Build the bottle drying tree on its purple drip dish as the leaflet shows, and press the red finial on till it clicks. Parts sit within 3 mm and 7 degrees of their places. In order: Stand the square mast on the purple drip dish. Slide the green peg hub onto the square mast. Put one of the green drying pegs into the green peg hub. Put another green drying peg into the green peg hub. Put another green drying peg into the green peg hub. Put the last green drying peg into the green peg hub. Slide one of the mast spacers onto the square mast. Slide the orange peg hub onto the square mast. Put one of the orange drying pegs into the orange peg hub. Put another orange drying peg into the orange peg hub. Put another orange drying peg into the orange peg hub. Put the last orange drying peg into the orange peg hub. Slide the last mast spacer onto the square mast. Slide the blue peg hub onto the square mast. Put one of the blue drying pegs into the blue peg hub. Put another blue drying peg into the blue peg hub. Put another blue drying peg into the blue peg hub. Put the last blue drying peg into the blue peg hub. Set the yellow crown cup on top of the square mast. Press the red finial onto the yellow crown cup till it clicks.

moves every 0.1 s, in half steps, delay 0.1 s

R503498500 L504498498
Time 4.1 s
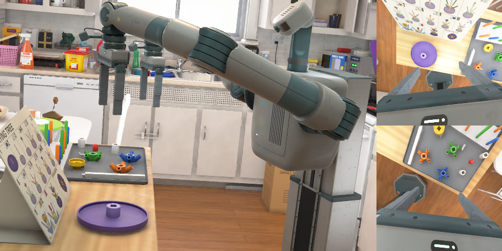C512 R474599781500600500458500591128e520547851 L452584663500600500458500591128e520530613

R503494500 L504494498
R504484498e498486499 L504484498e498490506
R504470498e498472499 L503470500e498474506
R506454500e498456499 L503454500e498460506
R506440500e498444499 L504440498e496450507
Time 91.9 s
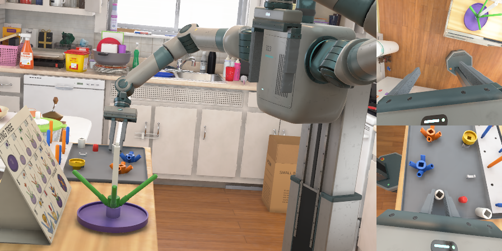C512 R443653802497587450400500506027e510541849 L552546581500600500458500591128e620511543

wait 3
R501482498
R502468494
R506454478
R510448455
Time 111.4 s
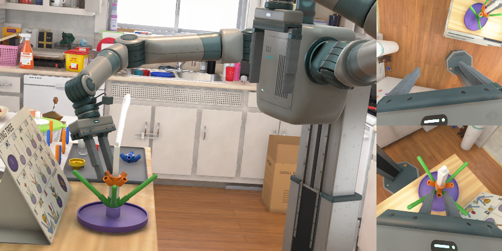C512 R456629640539587469435502424031e457548739 L552546580500600500458500591128e620511543

hold
hold
R494478510
R486460517
R480450520
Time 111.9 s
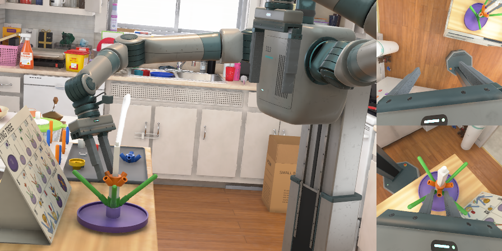C512 R456628641538587469435502424031e457548740 L552546580500600500458500591128e621511543

R480456523
R477470536502500501500e495480512
R468480552503502503500
R451490580509508508500
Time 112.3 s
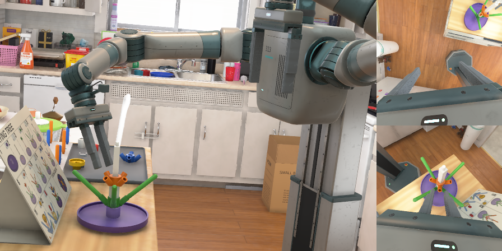C512 R452621645538587469435502424031e457544743 L552546581500600500458500591128e621511543

R438496605515514510500e494474561
R429500621519520514500e496466571
R426500627521522516500e497462567
R426504630522522517500e502466568
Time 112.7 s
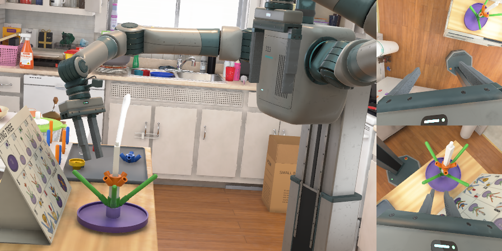C512 R441621661530592474429503430031e456539753 L552546581500600500458500591128e621511543

R426504630522522517500e503472564
R426508630522522517500e505472561
R428508631522522517500
R425510631521522518500
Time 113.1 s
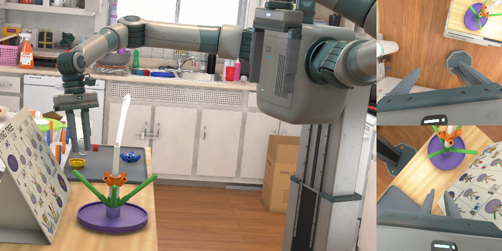C512 R429622682518597482420504440031e456534765 L552546581500600500458500591128e621511543

R424512630521522518500
R422514629522522517500e508486539
R420512624522520517500
R423512616519518514500
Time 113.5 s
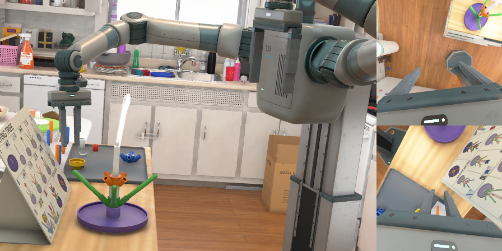C512 R414624705506600493412502452031e457530776 L552546581500600500458500591128e621511543

R432512602515514513500
R449512580
R464512559506504505500
R480512535
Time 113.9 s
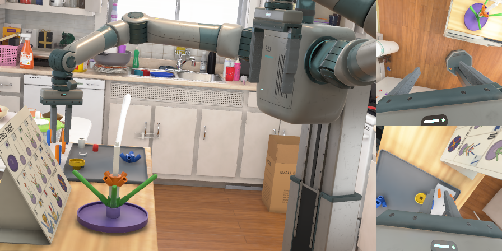C512 R405626718500600499409500458031e458531779 L552546581500600500458500591128e621511543

R491510516
R498506506
hold
hold
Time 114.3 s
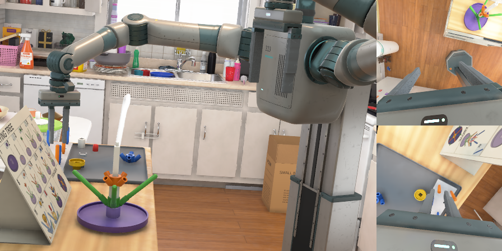C512 R403628721500600500409500458031e458532780 L552546581500600500458500591128e621511543

hold
R502514501e498504487
R502530501
R502544501
R503550500
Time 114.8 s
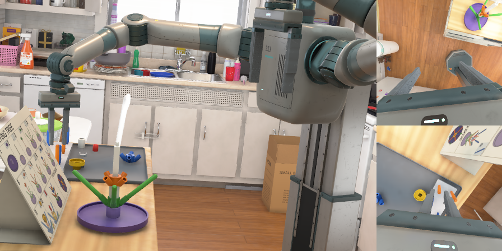C512 R403631721500600501409500458031e458534779 L552546581500600500458500591128e621511543

R502546501
R502536501
R502522501
hold
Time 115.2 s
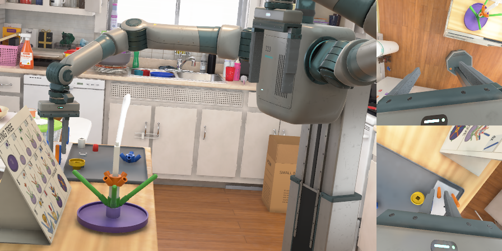C512 R403638721500600501409500458031e458537778 L552546581500600500458500591128e621511543

hold
R502498501500500500469
hold
hold
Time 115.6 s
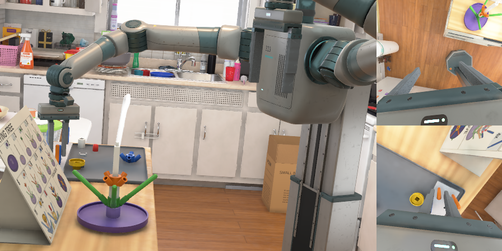C512 R403639721500600501409500458012e458538778 L552546581500600500458500591128e621511543

hold
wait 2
R503480503
R503462503
R504452498
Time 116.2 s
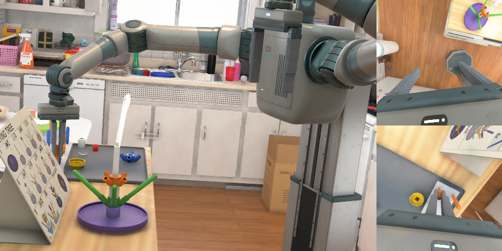C512 R403639721500600501409500458012e458538778 L552546581500600500458500591128e621511543

R508454491498500499500e501476498
R521456470494498495500e498478490 Le497496500
R536452447491498489500e499482486
R554446420482494481500e496486478
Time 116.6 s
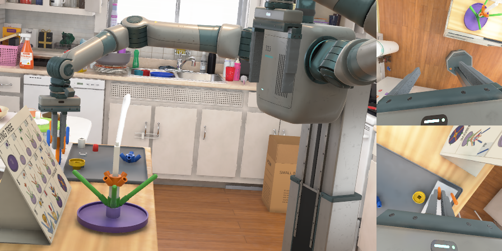C512 R404632720500600500409500458012e458534779 L552546581500600500458500591128e621511543

R566440401474492475500
R572438387470490471500
R573442383468490467500
R571454376468488467500e491526447
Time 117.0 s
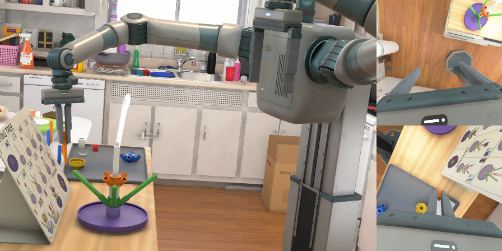C512 R415621702515598486412506453012e457532775 L552546581500600500458500591128e621511543

R567464372468488467500e491536434
R566470369467488468500e492540430
R569474369467490468500e494544425
R572472372467490468500e496546425
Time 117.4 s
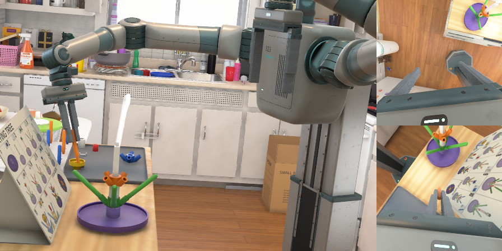C512 R424616684532591473416513447012e456536767 L552546581500600500458500591128e621511543

R575472374467490468500e499550422
R572474385471492472500e502548428
R564476397476494476500e504542432
R551484420483496486500e503530444
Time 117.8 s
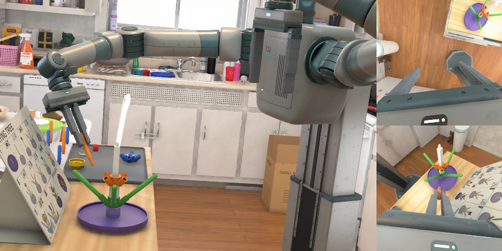C512 R436612663549578460423517439012e456543756 L552546581500600500458500591128e621511543

R537490442489498491500e504520459
R526498467
R516502485
hold
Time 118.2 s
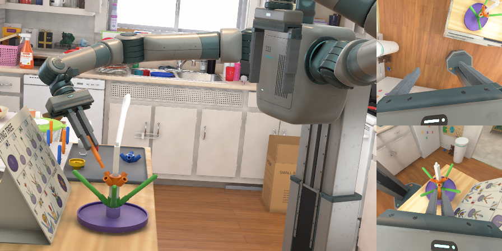C512 R443610651555571456425518436012e456547749 L552546580500600500458500591128e621511543

hold
hold
hold
R506502500
R508506497
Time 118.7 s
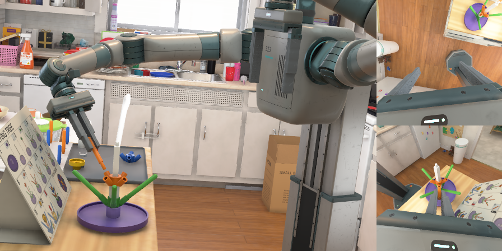C512 R444611650555571456425518436012e456547749 L552546580500600500458500591128e621511543

R512510495
R514512493
R515516492
R516518490
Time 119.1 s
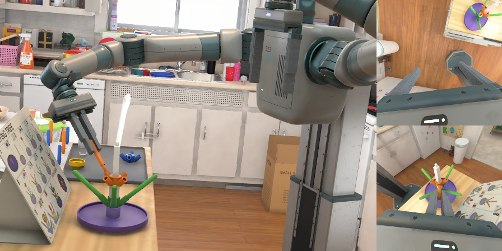C512 R446613649555571456425518436012e457548748 L552546580500600500458500591128e621511543

R516520490
R516518490
R512512495
hold
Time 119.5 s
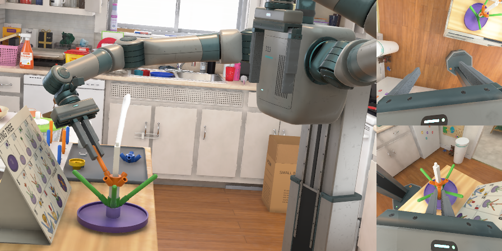C512 R448616647555571456425519436012e457550747 L552546580500600500458500591128e621511543

hold
hold
R503500503502500501518
hold
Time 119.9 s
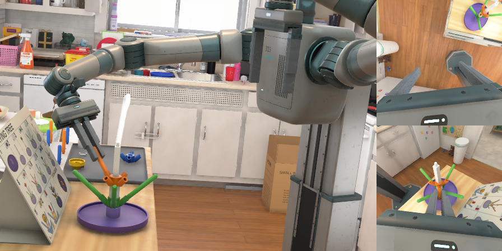C512 R448617647555571455425518437023e457551747 L552546581500600500458500591128e621511543

hold
hold
hold
hold
R488480514
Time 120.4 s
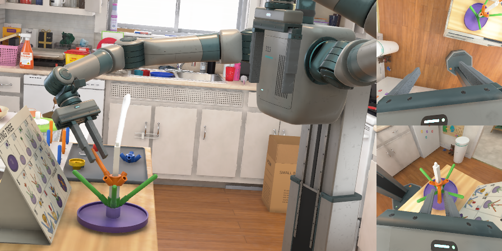C512 R449617647555571456425518437030e457551747 L552546580500600500458500591128e621511543

R476466524
R467456532
R469460539500500500503e496478507
R464470559e497484521
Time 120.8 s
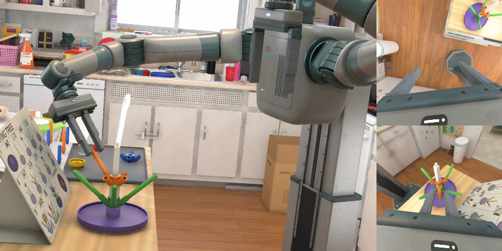C512 R444611650555571456425518437033e456548749 L552546580500600500458500591128e621511543

R459482584e497488540
R454494611499498502500e497496556
R450502627500496503500e500498561
R450508637502490510500e500496558
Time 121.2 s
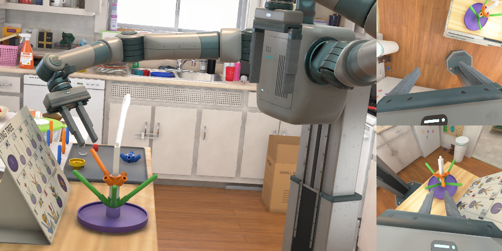C512 R438609663554571456425518436033e456546755 L552546580500600500458500591128e621511543

R451512641505482515500e504492554
R451514641506476521500e505486549
R451514641506474524500e503482545
R450512639507474525500
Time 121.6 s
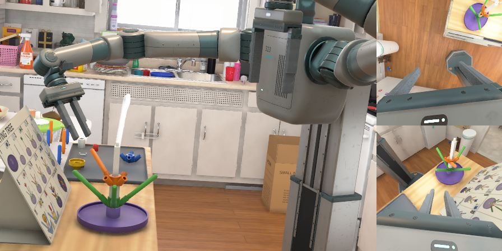C512 R429612686552577462430513430033e456545766 L552546581500600500458500591128e621511543

R450512642509472526500
R450510642509472526500
R450508642509472526500e509482548
R451510641509472526500e512482550
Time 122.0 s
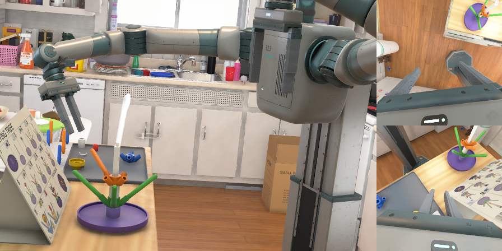C512 R419614711544586474442506419033e458541778 L552546581500600500458500591128e621511543

R451512641509472526500e510484546
R450516639509472526500e513488549 Le493502499
R450518639507474525500e515494547
R450524639507474525500e516500549
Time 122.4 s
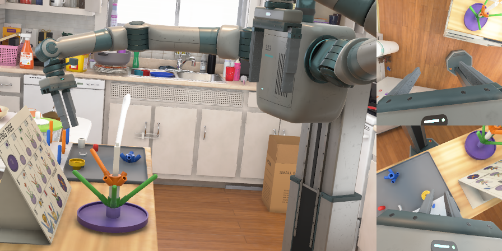C512 R410617734534593484455501411033e460538787 L552546581500600500458500591128e621511543

R451524638506476524500e514500544
R451526635505482518500
R454526635504490511500
R459530626
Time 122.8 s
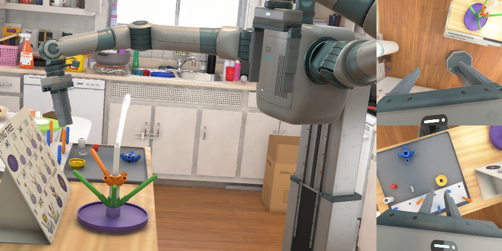C512 R403620753526596489464499407033e462538794 L552546581500600500458500591128e620511543

R465530613
R475530587
R484528561
R494522534
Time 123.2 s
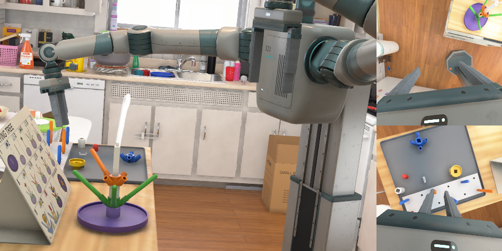C512 R396626772525596490465499406033e462544793 L552546581500600500458500591128e621511543

R501516517
hold
hold
hold
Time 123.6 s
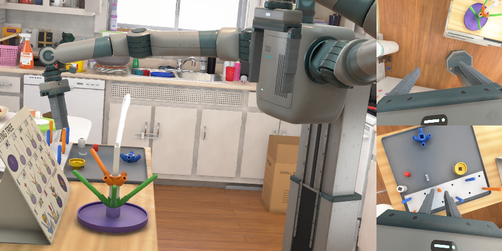C512 R396628774525596490465499406033e462545793 L552546581500600500458500591128e621511543

hold
hold
hold
R505496497
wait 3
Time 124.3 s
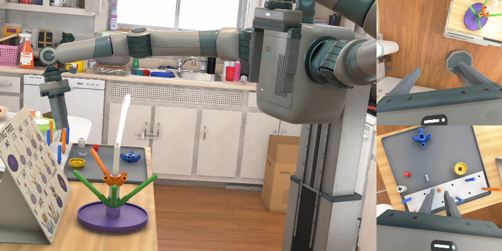C512 R396628774524597490465500406033e463545793 L552546581500600500458500591128e621511543

R507512498
R511528496502500501500
R515542495
R518548495e503516500
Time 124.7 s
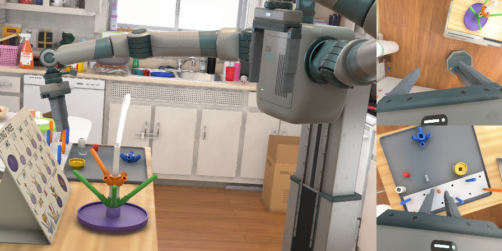C512 R397631774524597491465500406033e463546793 L552546581500600500458500591128e621511543

R515542495
R514534496
R510520498
hold
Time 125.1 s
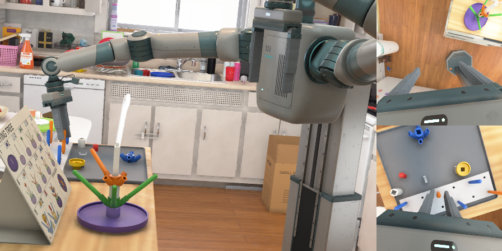C512 R399639773524597491465500406033e463549794 L552546581500600500458500591128e621511543

hold
R503498500500500500468
hold
R503498500
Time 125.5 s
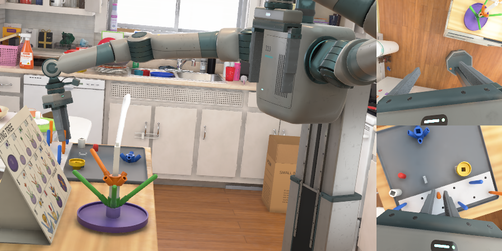C512 R399639773524597491465500406012e464549794 L552546581500600500458500591128e621511543

hold
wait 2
R503478500
R504458498
R507448495
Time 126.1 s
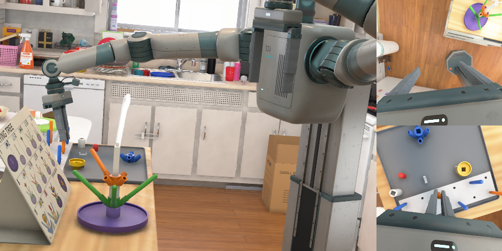C512 R399639773524597492465501406012e463549794 L552546581500600500458500591128e621511543

R513450485499498502500
R531452461497494503500
R548448436496490507500
R564444412494484513500e524460558
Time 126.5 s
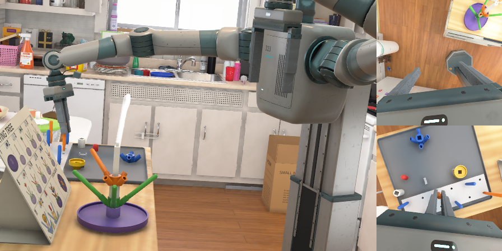C512 R401631770523597492466500406012e465544799 L552546581500600500458500591128e621511543

R573442399490478518500e528458559
R582444391487474521500
R585448388486470522500
R586454387486470522500
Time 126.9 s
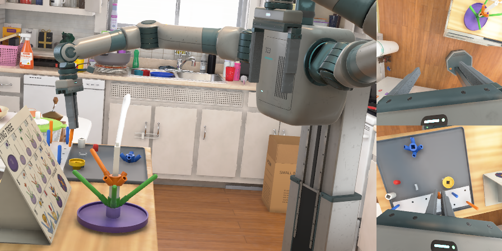C512 R411622755515598490477494403012e470537810 L552546581500600500458500591128e620512543

R586458387486468522500e511482518
R589462386486468522500
R592466386486468522500
R594472386486470522500
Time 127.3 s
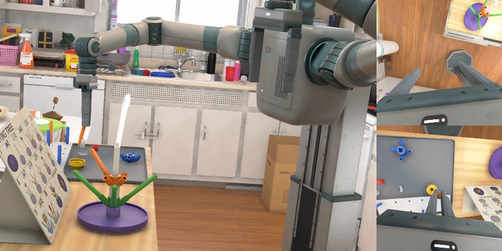C512 R425615737504599485496485401012e473534814 L552546581500600500458500591128e620511543

R594474386485470524500
R594476386486468525500e484496476
R594478386486468525500e478494462
R594478386487468524500e471494454
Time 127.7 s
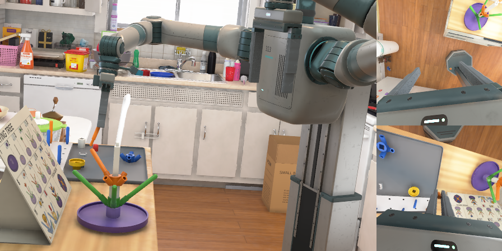C512 R440611718493597477515479404012e472533813 L552546581500600500458500591128e620511543

R593480385486470522500e468500443
R591480383486470522500e463502430
R590482382487468524500e459504416
R590480379486468525500e457504407
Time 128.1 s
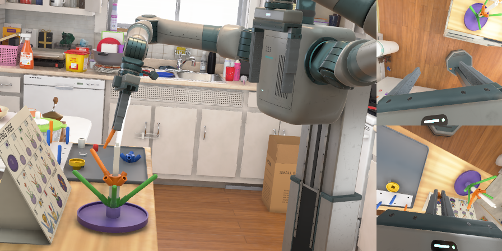C512 R455608699485594469535476410012e467533804 L552546581500600500458500591128e620512543

R588482378486468525500
R584484374486472522500
R577492373489474519500
R563506377491482513500
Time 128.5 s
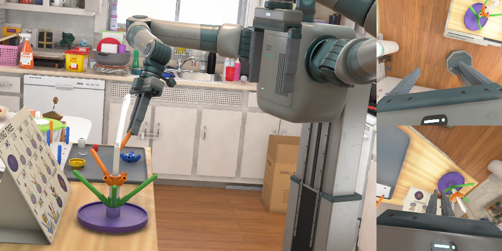C512 R471605676478588458556476420012e459534782 L552546581500600500458500591128e621511543

R546518386495488509500
R524528409
R506530436
R496524465
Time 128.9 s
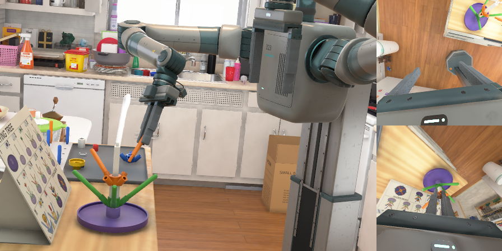C512 R477608659477586454562477425012e456538766 L552546580500600500458500591128e621511543

R495516485
R497506495
hold
hold
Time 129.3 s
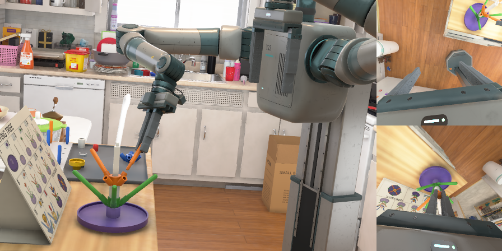C512 R477611654477586454562477425012e456541761 L552546581500600500458500591128e621511543

hold
hold
hold
hold
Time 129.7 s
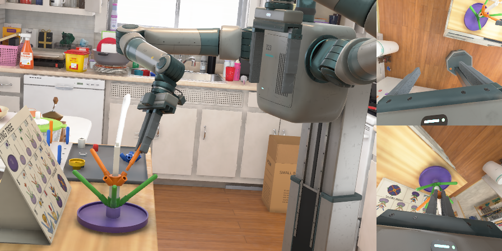C512 R477611654477586454562477425012e456541761 L552546580500600500458500591128e621511543

hold
R499500507
hold
R499500507
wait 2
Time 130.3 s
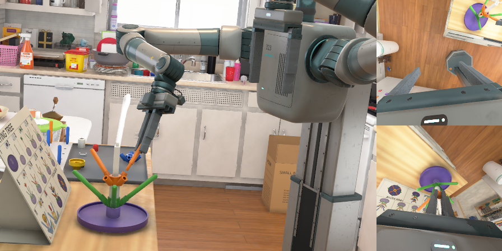C512 R476611655477586454562477425012e456541761 L552546580500600500458500591128e621511543

hold
R500502500499500502500
R498506499
R495512493
R492514491
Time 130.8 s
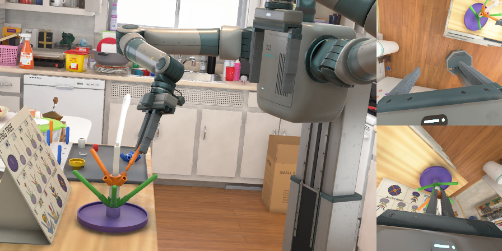C512 R476612654476585454562477425012e456542761 L552546580500600500458500591128e621511543

R491516489
R489518488
R489518485
R491518486
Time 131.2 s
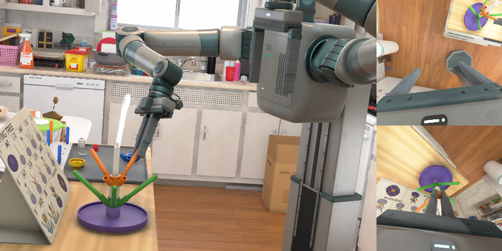C512 R475615652476585454562477425012e456543760 L552546580500600500458500591128e621511543

R492512491
R497506497
hold
hold
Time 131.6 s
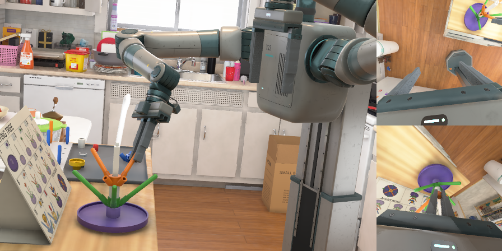C512 R473617650476585454562477425012e456545758 L552546580500600500458500591128e621511543

R500498503499500502519
hold
hold
hold
